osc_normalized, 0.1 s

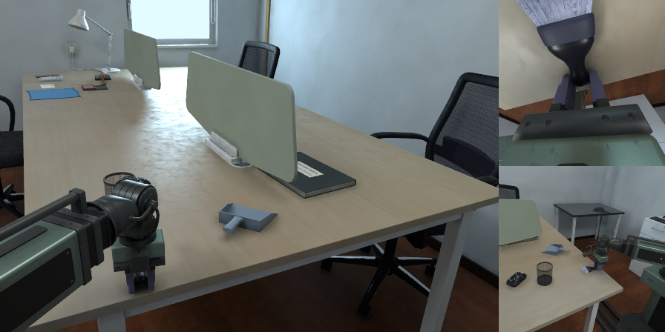R 324 -326 765, 0 0 -100, -18 -98 0, 27. Base. Camera -364 -197 1295, 82 -43 -37, -45 -89 4

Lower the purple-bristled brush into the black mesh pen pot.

[0.000, 0.000, 0.046, 0.000, 0.000, 0.000, 0.53, 0.000, 0.000, 0.000]
